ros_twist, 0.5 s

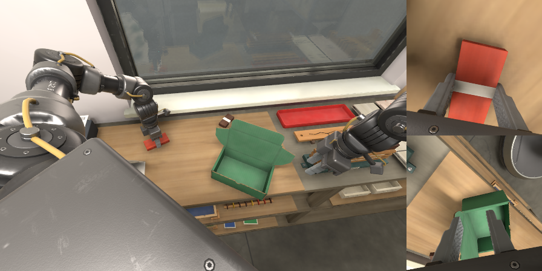R 551 -41 214, -5 25 -97, -98 -20 0, 34. L 393 546 30, 0 0 -100, -38 -92 0, 51. Base. Head 38 52. Camera 110 47 741, 49 38 -78, 61 -79 0

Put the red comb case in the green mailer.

right_twist: {linear: {x: 0.000, y: 0.000, z: 0.000}, angular: {x: 0.00, y: 0.00, z: 0.00}}
right_gripper: {position: 0.034}
left_twist: {linear: {x: 0.030, y: -0.124, z: 0.171}, angular: {x: 0.00, y: -0.01, z: -0.20}}
left_gripper: {position: 0.041}
cmd_vel: {linear: {x: 0.000, y: 0.000}, angular: {z: 0.000}}
head: {pan: 0.00, tilt: 0.00}
